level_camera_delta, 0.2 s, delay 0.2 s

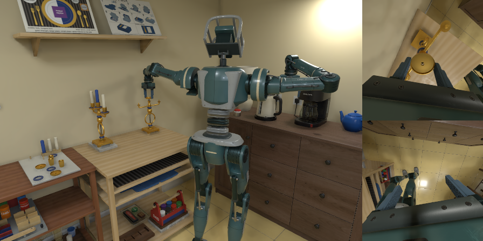R 661 287 1502, 0 100 0, 88 0 -48, 110. L -279 392 2034, 0 100 0, 87 0 -50, 57. Base. Camera 696, 0 28 96, 100 2 0

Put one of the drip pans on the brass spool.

R500500500 L500508500500500500489 B500500500
